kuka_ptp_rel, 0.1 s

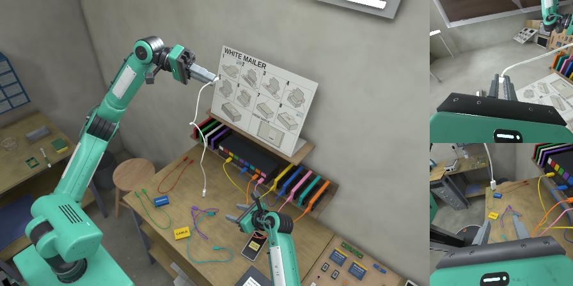R joints 88 58 -71 104 -48 66 -47, 560 -169 324, 0 83 -55, 100 0 0, 51. L joints 124 15 -54 55 119 -66 55, 589 -34 814, 26 -95 -20, 32 27 -91, 11. Torso joints 533. Base. Camera 72 -541 1256, 52 50 -69, 69 -73 -1

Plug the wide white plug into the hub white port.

R: PTP_REL {A1 0.56, A2 -0.47, A3 -0.31, A4 0.61, A5 -0.93, A6 -0.63, A7 1.62}
R: GRIP(39.7)
L: PTP_REL {A1 0.36, A2 0.60, A3 -0.75, A4 1.23, A5 -1.02, A6 0.86, A7 1.77}
L: GRIP(0.0)
